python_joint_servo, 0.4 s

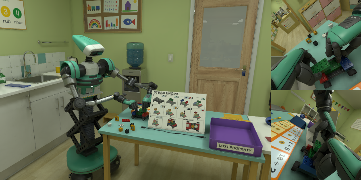R joints 39 7 -68 95 -24 -61 69, 506 150 61, 44 21 -87, 86 19 48, 0, tips 21 44 80, 18 45 124, 6 44 74, -10 40 66, -22 39 60. L joints 57 30 -36 69 80 -84 -56, 578 169 86, -8 -2 -100, -25 97 0, 14, tips 16 -27 124, 15 -67 125, 7 -45 63, -10 -43 56, -22 -42 51. Torso joints 220. Base. Camera 1620 -1143 655, -64 73 -23, 75 66 1
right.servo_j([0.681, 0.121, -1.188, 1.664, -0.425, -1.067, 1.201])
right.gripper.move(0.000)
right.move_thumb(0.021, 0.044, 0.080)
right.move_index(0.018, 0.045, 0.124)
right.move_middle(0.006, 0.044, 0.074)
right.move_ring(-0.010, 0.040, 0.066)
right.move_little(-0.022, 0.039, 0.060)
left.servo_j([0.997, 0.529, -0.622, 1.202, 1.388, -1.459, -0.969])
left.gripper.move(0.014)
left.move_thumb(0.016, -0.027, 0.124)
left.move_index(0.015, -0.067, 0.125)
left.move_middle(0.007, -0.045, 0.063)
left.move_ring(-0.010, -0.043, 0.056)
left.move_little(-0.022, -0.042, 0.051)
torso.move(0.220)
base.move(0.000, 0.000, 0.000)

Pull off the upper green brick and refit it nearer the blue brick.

right.servo_j([0.695, 0.120, -1.145, 1.727, -0.334, -1.140, 1.136])
right.move_thumb(0.021, 0.044, 0.081)
right.move_index(0.017, 0.044, 0.123)
right.move_ring(-0.009, 0.041, 0.066)
left.servo_j([0.996, 0.530, -0.622, 1.205, 1.388, -1.459, -0.968])
left.gripper.move(0.000)
left.move_thumb(0.019, -0.066, 0.106)
left.move_index(0.023, -0.028, 0.105)
left.move_ring(-0.011, -0.042, 0.056)
left.move_little(-0.021, -0.042, 0.051)
